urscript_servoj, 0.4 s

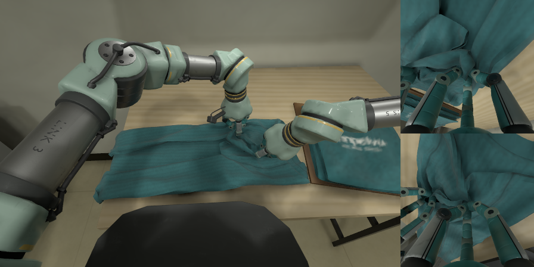R joints 100 56 -118 136 -141 72 69, 427 -214 49, 34 16 -93, -94 3 -34, 0, tips 0 -3 147, 7 3 148, -6 3 148. L joints 95 -10 -112 61 -91 74 105, 528 -155 38, 0 -17 -98, 50 85 -15, 2, tips 0 9 148, 8 -4 149, -8 -4 149. Torso joints 307. Base. Head -3 50. Camera 103 -7 538, 64 -3 -77, -5 -100 0
servoj([1.7495, 0.9734, -2.0549, 2.3681, -2.4590, 1.2542, 1.1967]) # right
rq_move(255) # right
set_thumb([0.000, -0.003, 0.147]) # right
set_index([0.007, 0.003, 0.148]) # right
set_middle([-0.006, 0.003, 0.148]) # right
servoj([1.6540, -0.1776, -1.9603, 1.0605, -1.5822, 1.2949, 1.8351]) # left
rq_move(252) # left
set_thumb([0.000, 0.009, 0.148]) # left
set_index([0.008, -0.004, 0.149]) # left
set_middle([-0.008, -0.004, 0.149]) # left
set_torso([0.307])
set_base([0.000, 0.000, 0.0000])
set_head([-0.0517, 0.8731])

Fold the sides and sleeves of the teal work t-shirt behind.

rq_move(153) # right
set_thumb([0.000, 0.030, 0.120]) # right
set_index([-0.033, -0.019, 0.106]) # right
set_middle([0.036, -0.021, 0.104]) # right
servoj([1.6546, -0.1773, -1.9601, 1.0622, -1.5824, 1.2948, 1.8364]) # left
rq_move(158) # left
set_thumb([0.000, -0.026, 0.122]) # left
set_index([-0.034, 0.020, 0.105]) # left
set_middle([0.034, 0.020, 0.105]) # left
set_head([-0.0498, 0.8734])
